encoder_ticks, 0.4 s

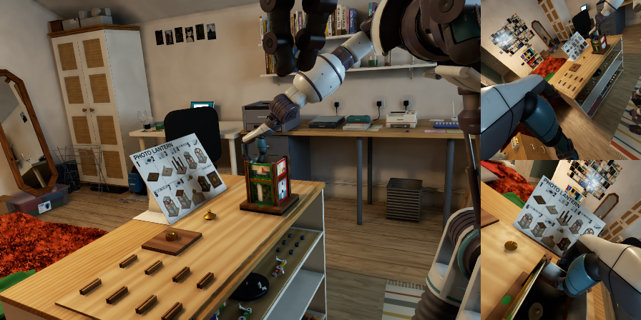R joints 37 97 -63 112 34 -32 74, 494 -637 176, 4 -4 -100, 94 -33 5, 4, tips 21 46 153, 34 71 154, 10 70 154. L joints 90 127 -56 135 132 -72 -33, 247 454 572, 0 0 -100, -71 70 0, 119, tips 22 14 152, 30 -130 154, 6 -130 154. Torso joints 558. Base. Camera 294 758 568, 17 -95 -25, -98 -16 -8
2472,3156,1336,3318,2432,1679,2893,4,21,46,153,34,71,154,10,70,154,3067,3491,1412,3585,3555,1227,1677,119,22,14,152,30,-130,154,6,-130,154,558,0,0,2048

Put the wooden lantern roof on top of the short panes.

2475,3177,1354,3336,2469,1671,2869,39,21,28,154,34,89,155,9,89,155,3067,3492,1412,3585,3556,1227,1677,119,22,14,152,30,-130,154,6,-130,154,558,0,0,2048
